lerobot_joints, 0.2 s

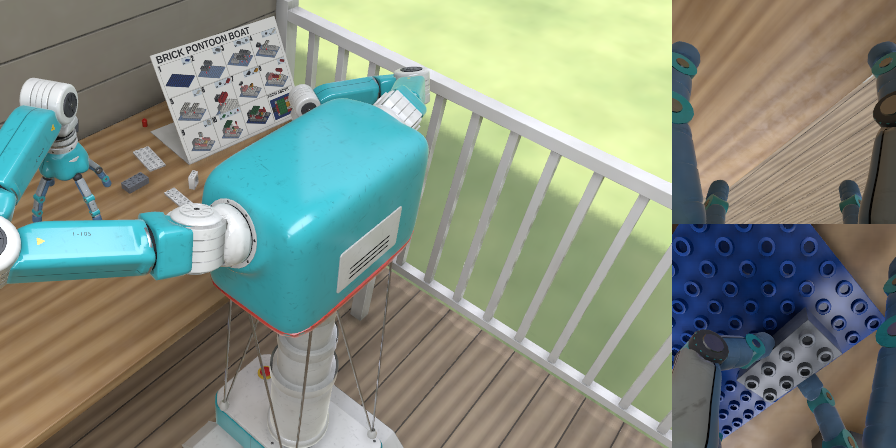R joints 32 71 -46 129 -112 87 78, 328 -322 24, 0 -1 -100, -95 31 -1, 25, tips 0 -18 122, 83 0 119, 0 20 122, -85 0 117. L joints 81 90 -49 126 -64 101 -30, 332 329 303, 0 0 -100, 0 -100 0, 126, tips 0 73 123, 73 0 123, 0 -73 123, -73 0 123. Torso joints 392. Base. Camera -554 764 1134, 41 -60 -68, -77 -63 10
{"right_j1.pos": 32.2, "right_j2.pos": 70.6, "right_j3.pos": -45.9, "right_j4.pos": 129.0, "right_j5.pos": -112.4, "right_j6.pos": 87.2, "right_j7.pos": 78.3, "right_grip.pos": 19, "right_thumb_x.pos": 0.0, "right_thumb_y.pos": -17.6, "right_thumb_z.pos": 121.8, "right_index_x.pos": 83.1, "right_index_y.pos": 0.0, "right_index_z.pos": 118.6, "right_middle_x.pos": 0.0, "right_middle_y.pos": 20.3, "right_middle_z.pos": 122.2, "right_ring_x.pos": -85.2, "right_ring_y.pos": 0.0, "right_ring_z.pos": 117.4, "left_j1.pos": 80.8, "left_j2.pos": 90.1, "left_j3.pos": -48.9, "left_j4.pos": 126.1, "left_j5.pos": -64.4, "left_j6.pos": 101.5, "left_j7.pos": -30.5, "left_grip.pos": 100, "left_thumb_x.pos": 0.0, "left_thumb_y.pos": 72.7, "left_thumb_z.pos": 123.1, "left_index_x.pos": 72.8, "left_index_y.pos": 0.0, "left_index_z.pos": 123.1, "left_middle_x.pos": 0.0, "left_middle_y.pos": -72.8, "left_middle_z.pos": 123.1, "left_ring_x.pos": -72.8, "left_ring_y.pos": 0.0, "left_ring_z.pos": 123.1, "t1.pos": 392.4, "forward.pos": 0.0, "left.pos": 0.0, "turn_left.pos": 0.0}

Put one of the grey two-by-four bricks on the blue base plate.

{"right_j1.pos": 31.2, "right_j2.pos": 69.6, "right_j3.pos": -47.1, "right_j4.pos": 127.4, "right_j5.pos": -114.2, "right_j6.pos": 86.1, "right_j7.pos": 77.6, "right_grip.pos": 8, "right_thumb_x.pos": 0.0, "right_thumb_y.pos": 7.8, "right_thumb_z.pos": 105.3, "right_index_x.pos": 83.5, "right_index_y.pos": 0.0, "right_index_z.pos": 118.4, "right_middle_x.pos": 0.0, "right_middle_y.pos": -16.8, "right_middle_z.pos": 95.6, "right_ring_x.pos": -86.1, "right_ring_y.pos": 0.0, "right_ring_z.pos": 117.1, "left_j1.pos": 81.1, "left_j2.pos": 89.6, "left_j3.pos": -48.9, "left_j4.pos": 125.8, "left_j5.pos": -64.5, "left_j6.pos": 101.8, "left_j7.pos": -30.3, "left_grip.pos": 100, "left_thumb_x.pos": 0.0, "left_thumb_y.pos": 72.7, "left_thumb_z.pos": 123.1, "left_index_x.pos": 72.8, "left_index_y.pos": 0.0, "left_index_z.pos": 123.1, "left_middle_x.pos": 0.0, "left_middle_y.pos": -72.8, "left_middle_z.pos": 123.1, "left_ring_x.pos": -72.8, "left_ring_y.pos": 0.0, "left_ring_z.pos": 123.1, "t1.pos": 391.8, "forward.pos": 0.0, "left.pos": 0.0, "turn_left.pos": 0.0}
